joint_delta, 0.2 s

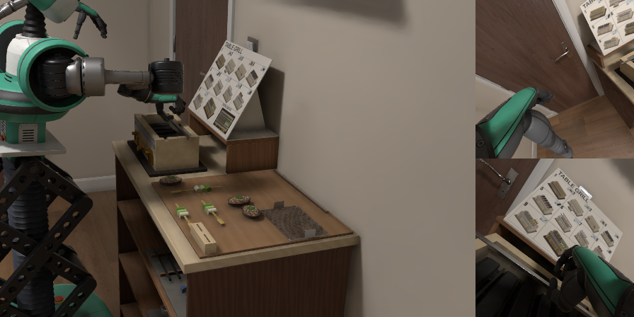R joints 95 21 -107 114 22 -94 108, 504 5 963, 43 -9 -90, 89 -12 44, 5, tips 18 32 107, 18 61 108, 7 44 74, -10 40 66, -21 39 59. L joints 78 111 -45 108 104 -78 3, 364 498 1188, 0 0 -100, -100 0 0, 96, tips 15 12 123, 21 -106 124, 4 -106 125, -13 -107 122, -28 -104 102. Torso joints 273. Base. Camera -363 -1726 1525, 51 79 -34, 84 -53 5

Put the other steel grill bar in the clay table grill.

R509544508534513510485510t499492500i499508500m500500500r500500499l500500500 L500500501502500499501500 B500500500
